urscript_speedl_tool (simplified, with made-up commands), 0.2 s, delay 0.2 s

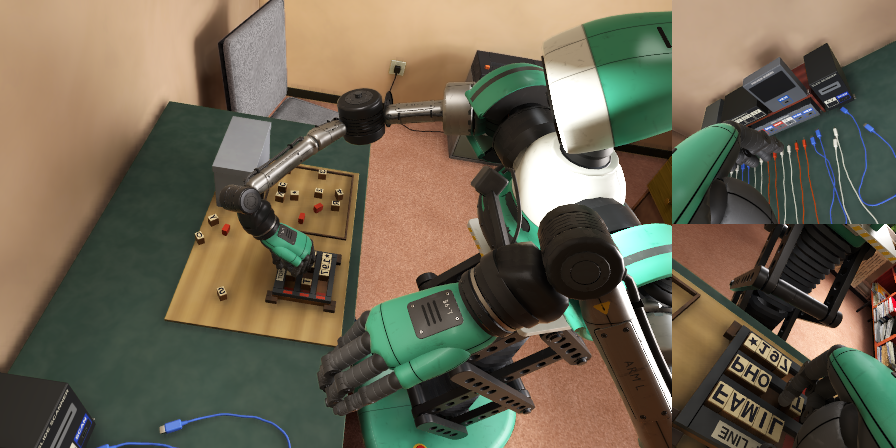R 9 841 623, 0 100 0, 99 0 -13, 22, tips 15 21 124, 16 72 125, 7 44 68, -10 40 61, -22 40 54. L 106 452 221, 0 100 0, 98 0 19, 96, tips 15 12 123, 21 -106 124, 4 -106 125, -13 -107 122, -28 -104 102. Base. Camera 902, 9 74 67, 99 -12 0

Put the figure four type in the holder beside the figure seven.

right: speedl(in_tool([0.181, 0.040, -0.009, -0.01, 0.16, 0.70]), a=5)
right: rq_move(197)
right: set_thumb([0.000, 0.000, 0.000])
right: set_index([-0.005, -0.003, 0.004])
right: set_middle([0.000, 0.000, 0.000])
right: set_ring([0.000, -0.001, 0.008])
right: set_little([0.001, 0.000, 0.006])
left: speedl(in_tool([0.000, 0.000, 0.000, 0.00, 0.00, 0.00]), a=5)
left: rq_move(0)
left: set_thumb([0.000, 0.000, 0.000])
left: set_index([0.000, 0.000, 0.000])
left: set_middle([0.000, 0.000, 0.000])
left: set_ring([0.000, 0.000, 0.000])
left: set_little([0.000, 0.000, 0.000])
set_base([0.000, 0.000, 0.00])
